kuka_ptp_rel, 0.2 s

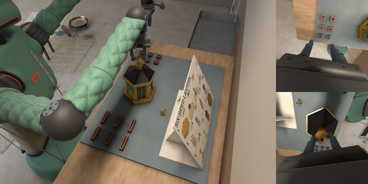R joints 117 32 -95 103 -66 94 -22, 702 -36 274, 0 0 -100, -100 -5 0, 44. L joints 123 52 -109 103 111 -93 25, 748 298 233, 0 0 -100, -39 -92 0, 56. Torso joints 491. Base. Camera 739 -818 918, -4 66 -75, 100 2 -3

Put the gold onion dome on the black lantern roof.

R: PTP_REL {A1 -0.59, A2 0.10, A3 -0.20, A4 0.42, A5 -0.60, A6 -0.50, A7 0.18}
R: GRIP(34.2)
